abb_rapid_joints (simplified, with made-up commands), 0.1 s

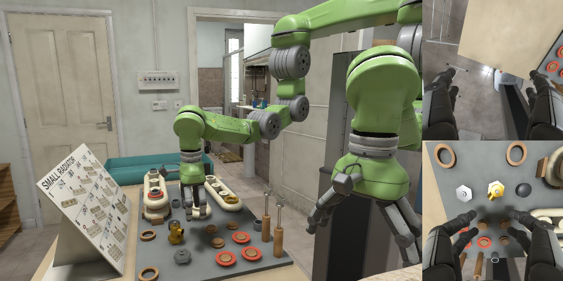R joints -5 -9 71 42 132 131 -113, 526 -163 115, 0 -1 -100, -35 -94 1, 55, tips 18 -36 146, 18 35 146, -18 35 146, -18 -36 147. L joints 8 -27 94 50 69 -158 151, 460 252 210, 0 0 -100, 0 -100 0, 126, tips 18 74 147, 18 -74 147, -18 -74 147, -18 74 147. Torso joints 835. Base. Camera 849 405 458, -55 -81 -21, -82 57 -2
T_ROB_R: MoveAbsJ [-4.6,-8.7,70.9,42.0,132.0,131.0,-112.8], v10, fine, tool0;
T_ROB_R: g_MoveTo 55.1;
T_ROB_R: Set_thumb [18.5,-35.7,146.0];
T_ROB_R: Set_index [18.4,35.5,146.5];
T_ROB_R: Set_middle [-18.4,35.5,146.4];
T_ROB_R: Set_ring [-18.4,-35.5,146.6];
T_ROB_L: MoveAbsJ [8.2,-26.8,93.8,49.6,69.0,-158.4,150.8], v10, fine, tool0;
T_ROB_L: g_MoveTo 126.1;
T_ROB_L: Set_thumb [18.4,74.0,146.6];
T_ROB_L: Set_index [18.4,-74.1,146.5];
T_ROB_L: Set_middle [-18.4,-74.1,146.5];
T_ROB_L: Set_ring [-18.4,74.1,146.5];
Set_torso [834.9];
Set_base [0.0,0.0,0.0];

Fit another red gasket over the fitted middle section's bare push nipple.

T_ROB_R: MoveAbsJ [-12.0,-8.3,66.3,44.6,134.1,128.4,-103.6], v400, fine, tool0;
T_ROB_R: g_MoveTo 55.6;
T_ROB_R: Set_thumb [18.5,-35.4,146.1];
T_ROB_R: Set_index [18.4,35.6,146.5];
T_ROB_R: Set_middle [-18.4,35.8,146.5];
T_ROB_R: Set_ring [-18.4,-35.3,146.7];
Set_base [-0.2,-0.2,0.0];
